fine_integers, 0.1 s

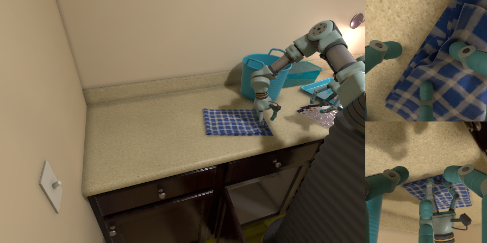R 351 7 152, 27 32 -91, -37 90 21, 47, tips 0 -31 147, 27 16 147, -27 16 147. L 464 192 25, -7 -29 -96, -72 67 -15, 61, tips 0 38 147, 34 -20 146, -33 -19 147. Camera -286 857 674, 77 -23 -59, -28 -96 1
35104,693,15155,-4838,27364,3959,4699,0,-3132,14685,2749,1554,14657,-2750,1553,14657,46360,19199,2455,11486,-27075,3547,6129,0,3820,14658,3391,-1957,14627,-3346,-1922,14680

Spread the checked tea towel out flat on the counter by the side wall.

35137,706,15142,-4835,27372,3950,4726,0,-3112,14642,2771,1547,14706,-2772,1547,14705,46132,19375,2336,11477,-27078,3595,5180,0,3320,14558,2791,-1557,14527,-2646,-1522,14480
